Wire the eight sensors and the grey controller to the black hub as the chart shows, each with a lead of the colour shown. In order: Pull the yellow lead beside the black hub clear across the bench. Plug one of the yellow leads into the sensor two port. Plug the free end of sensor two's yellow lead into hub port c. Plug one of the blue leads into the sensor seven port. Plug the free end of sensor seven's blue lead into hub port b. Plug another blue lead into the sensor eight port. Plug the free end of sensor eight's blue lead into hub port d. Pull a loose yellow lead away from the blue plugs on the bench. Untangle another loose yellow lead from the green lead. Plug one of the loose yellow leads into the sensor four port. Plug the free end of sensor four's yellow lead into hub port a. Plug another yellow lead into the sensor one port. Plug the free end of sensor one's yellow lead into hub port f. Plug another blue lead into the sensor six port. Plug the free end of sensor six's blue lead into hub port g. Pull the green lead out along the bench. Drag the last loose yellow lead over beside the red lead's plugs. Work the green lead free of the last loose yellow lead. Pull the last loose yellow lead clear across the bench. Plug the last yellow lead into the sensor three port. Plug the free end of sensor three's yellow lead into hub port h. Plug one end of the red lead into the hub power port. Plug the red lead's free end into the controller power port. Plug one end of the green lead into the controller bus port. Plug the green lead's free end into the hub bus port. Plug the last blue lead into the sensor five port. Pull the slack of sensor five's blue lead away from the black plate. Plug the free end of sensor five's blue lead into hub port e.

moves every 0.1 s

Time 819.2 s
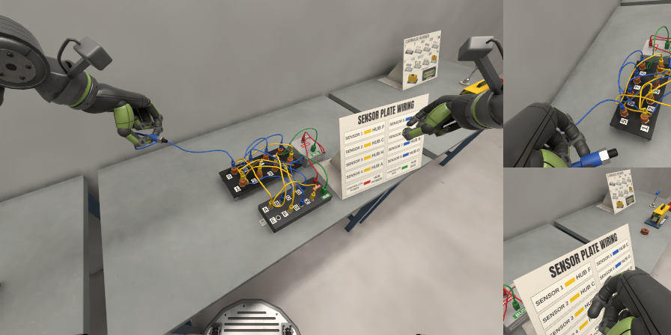C548 R588568343464588530565500576013t518527606i518567608m506543575r490540566l479539559e622579264 L445567333524596484480488403002t518466606i519443608m507455563r490457555l478458550e373547273 E500548

hold
hold
hold
hold
hold
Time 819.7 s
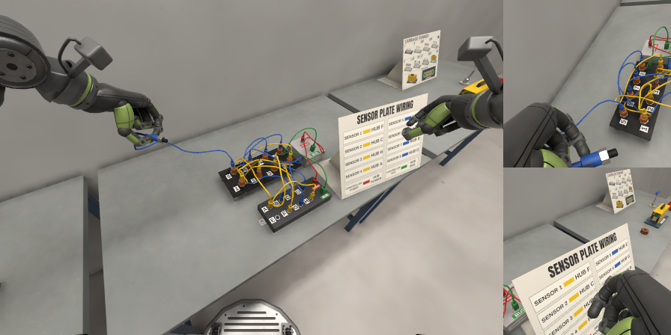C548 R588568343464588530565501576013t518527606i518567608m506543575r490540566l479539559e622579265 L445567333524596484480488403002t518466606i519443608m507455563r490457555l478458550e372547273 E500548

hold
L508503498503503503500
L515507498507506505500
L522511498509509507500
L525513497511510509500
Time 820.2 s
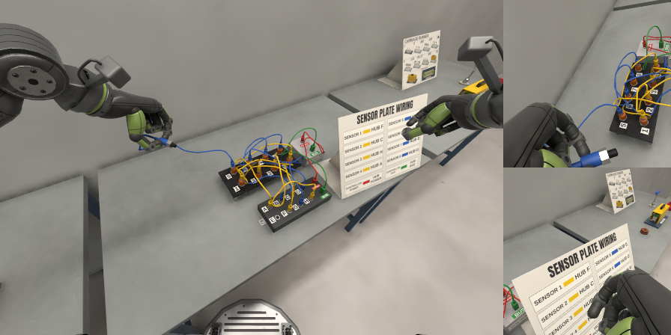C548 R588568343464588530565501576013t518527606i518567608m506543575r490540566l479539559e622579265 L451570333516598490472495404002t518466606i519443608m507455563r490457555l478458550e374548276 E500548

L527514496512511510500
L527513496512511509500
L526514496512511509500
L526514496512511509500
L526514496512511509500
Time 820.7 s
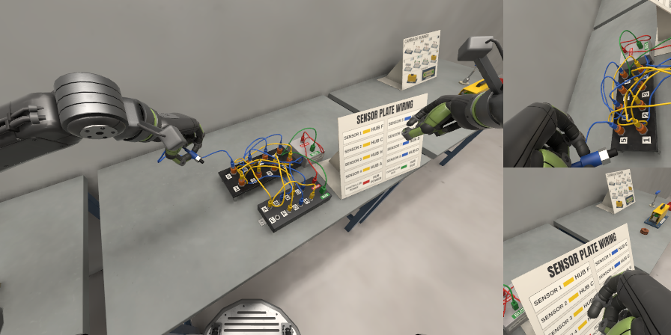C548 R588568343464588530565501576013t518527606i518567608m506543575r490540566l479539559e621579265 L465578332498599511453509412002t518466606i519443608m507455563r490457555l478458550e381550287 E500548

L526514496512510509500e518501521
L525515496512510509500e520502522
L525515497512511510500
L525515496511511510500
L525515496511511509500
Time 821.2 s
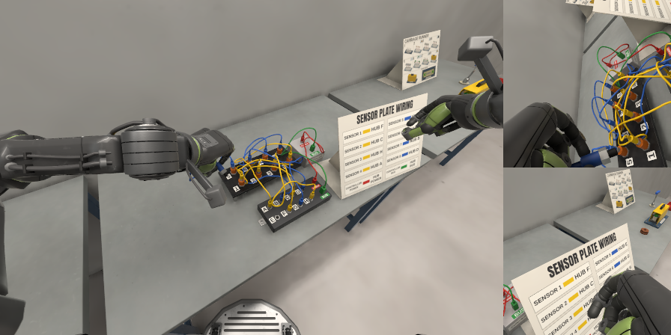C548 R588568343464588530565501576013t518527606i518567608m506543575r490540566l479539559e621579265 L479587332485593534434517427002t518466606i519443608m507455563r490457555l478458550e393552298 E500548

L525515496512511509500
L525515496512511509500
L525515496512511509500
L524515496512511509500
L523516496512511509500e527507512
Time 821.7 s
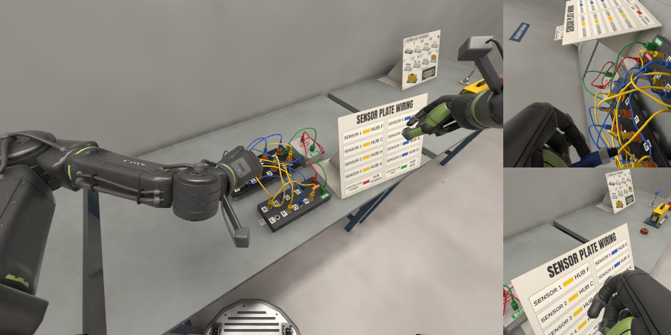C548 R588568343464588530565501576013t518527606i518567608m506543575r490540566l479539559e621579265 L493595331479579558418518446002t518466606i519443608m507455563r490457555l478458550e407558308 E500548

L524516497512511509500e527504512
L524515497512511509500
L524515497511511509500
L523515497511510509500
L523517497512510509500
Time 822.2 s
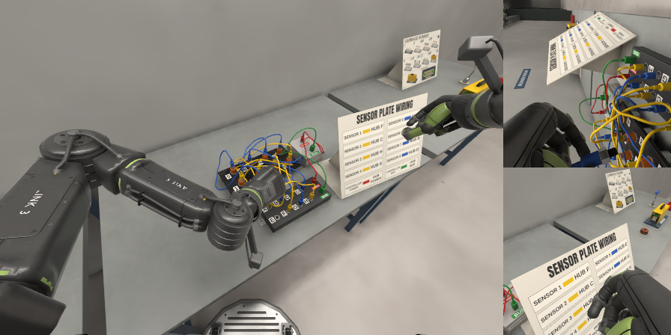C548 R588568343464588530565501576013t518527606i518567608m506543575r490540566l479539559e621579265 L506603331481560577406511467002t518466606i519443608m507455563r490457555l478458550e422561313 E500548

L523518496512511509500
L523521497511511509500e527506504
L520531497509510508500e521520499
L515540498507507506500e509542491
L506537498504504503500t500492496i501508496e499544487
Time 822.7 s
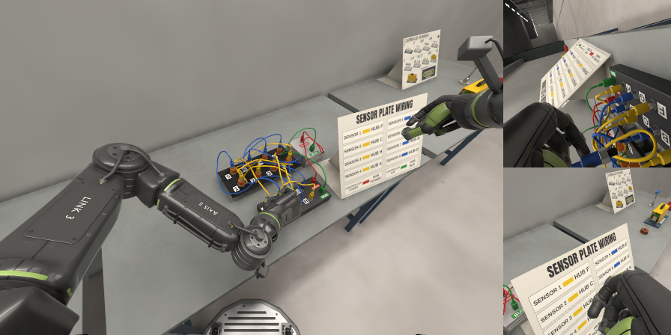C548 R588568343464588530565501576013t518527606i518567608m506543575r490540566l479539559e621579265 L518618331487542590401500486002t518466606i519443608m507455563r490457555l478458550e434573313 E500548

L500528498t501490495i502509495
L498515499t501492496i502508496
Lt500494497i501506497
L499499499
hold
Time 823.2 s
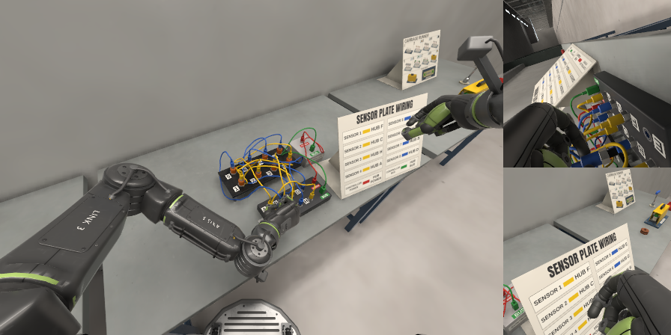C548 R588568343464588530565501576013t518527606i518567608m506543575r490540566l479539559e621579265 L519626330488541591401500487002t518466606i519443608m507455563r490457555l478458550e433580310 E500548

hold
hold
hold
L498498499
hold
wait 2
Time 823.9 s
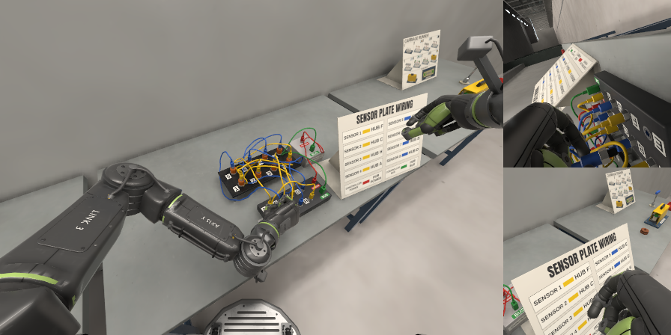C548 R588568343464588530565501576013t518527606i518567608m506543575r490540566l479539559e621579265 L519626330488541590401500487002t518466606i519443608m507455563r490457555l478458550e433580310 E500548

L500501499
L502512500e499516493
L503522500e499525489
L501520499t500493496i501507496
L500512498t500494497i501506497
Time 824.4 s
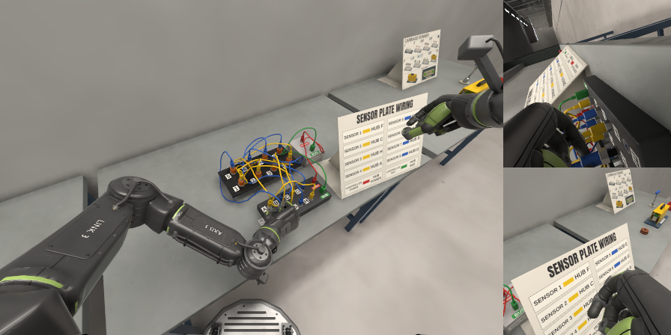C548 R588568343464588530565501576013t518527606i518567608m506543575r490540566l479539559e621578265 L520633331488541590401500487002t518466606i518443608m507455563r490457555l478458550e433587307 E500548

L499505499
L499501499
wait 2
L499499499
hold
L499500499
L499501499
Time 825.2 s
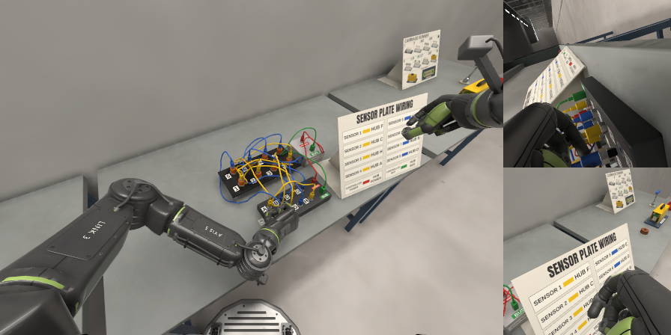C548 R588568343464588530565501576013t518527606i518567608m506543575r490540566l479539559e621578265 L520635331488541590401500487002t518466606i518443608m507455563r490457555l478458550e433588306 E500548

L499503499
L499503499
L500503499
L499504499e499507495
Le498507495
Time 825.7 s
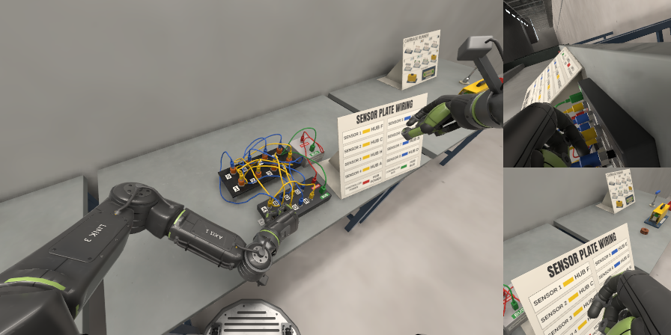C548 R588568343464588530565501576013t518527606i518567608m506543575r490540566l479539559e621579265 L520637331488541591401500487002t517466606i518442608m507455563r490457555l478458550e433591305 E500548

Lt502492496i502508496
Lt502491495i502510495
Lt502489495i502511494
L498501499t502486492i502514491r500500501l501500501
L496501497t503479487i504520486
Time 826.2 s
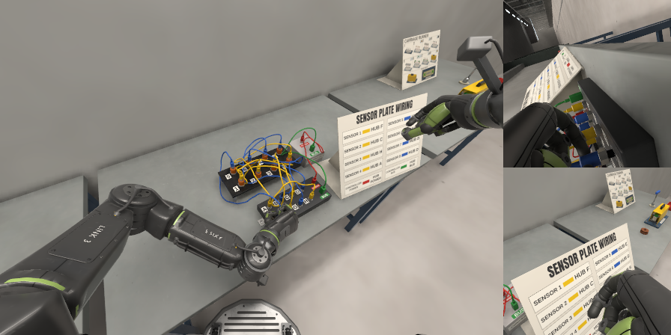C548 R588568343464588530565501576013t518527606i518567608m506543575r490540566l479539559e621579265 L520637331488541591401500487002t518465606i520443607m507455563r490457556l478458551e432591305 E500548

L494501496i504520486
L495502497t503478486i504522485
L496503498
L497506498500500501500r500500499
L497509498
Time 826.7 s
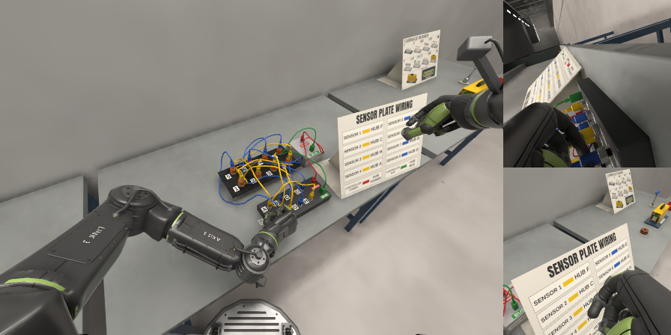C548 R588568343464588530565501576013t518527606i518567608m506543575r490540566l479539559e621579265 L519638330488540591401501487001t517464606i518442608m507455563r490457556l478458551e431592304 E500548

L497511498
L497512498
L496512498
L497510498
hold
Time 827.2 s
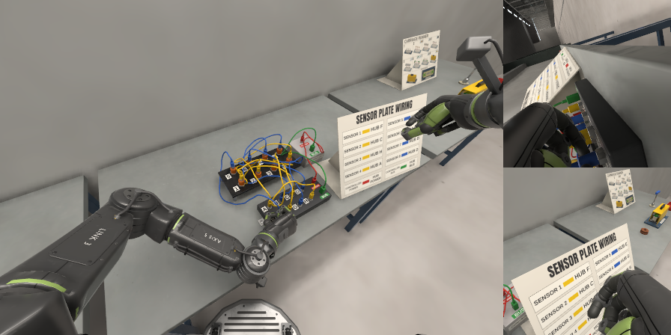C548 R588568343464588530565500576013t518527606i518567608m506543575r490540566l479539559e621579265 L519639331489540591401501487001t516464605i518442608m507455563r490457556l478458551e432593304 E500548

hold
hold
L496505498t502489494i502512493
L496501498t501500500i500501500
Lt500502500i500498500
L497501499t500505501i500497500
